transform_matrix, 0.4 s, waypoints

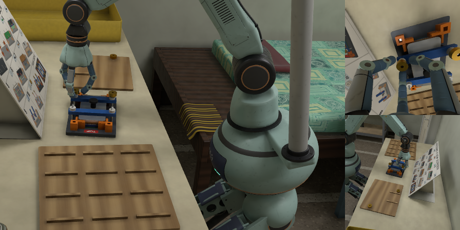R 462 -124 70, 0 0 -100, -60 80 0, 33, tips 0 -25 147, 21 12 146, -21 13 147. Base. Camera 607 1414 837, -25 -85 -47, -97 23 11
matrix: -0.799 -0.601 0.003 0.462 -0.601 0.799 -0.003 -0.124 0.000 -0.004 -1.000 0.070; gripper: 0.033; thumb: 0.000 -0.025 0.147; index: 0.021 0.012 0.146; middle: -0.021 0.013 0.147
base: 0.000 0.000 0.000

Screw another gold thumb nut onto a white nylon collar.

matrix: -0.492 -0.870 0.003 0.462 -0.870 0.492 -0.001 -0.123 -0.001 -0.003 -1.000 0.070; thumb: 0.000 -0.024 0.147; middle: -0.020 0.013 0.147
